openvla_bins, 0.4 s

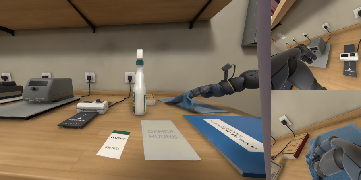R 264 28 430, -90 43 1, 5 7 100, 0, tips 16 38 103, 26 49 107, 7 49 107. L -196 -232 144, 0 99 15, 64 11 -76, 83, tips 17 11 104, 26 -92 107, 7 -92 107. Head -40 9. Camera 162, 0 -99 -15

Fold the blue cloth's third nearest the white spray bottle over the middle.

98 127 134 151 119 99 0 128 128 128 128 128 128 128 128 128 128 128 128 128 128 128 255 128 128 128 128 128 128 128 128 128 128 128
